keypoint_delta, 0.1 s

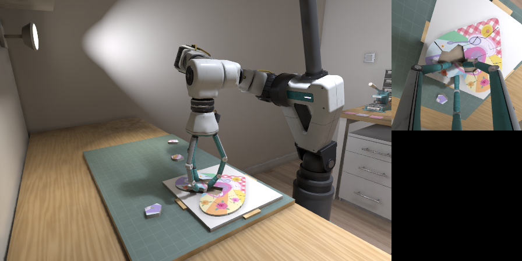R 5 326 588, -4 100 -3, 49 0 -87, 33, tips 0 -23 199, 20 12 199, -20 12 199. Base. Camera 1169, -1 28 96, 100 3 0

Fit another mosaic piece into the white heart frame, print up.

R500506500507500487493500513t500508498i491495497m509492497 B500500500
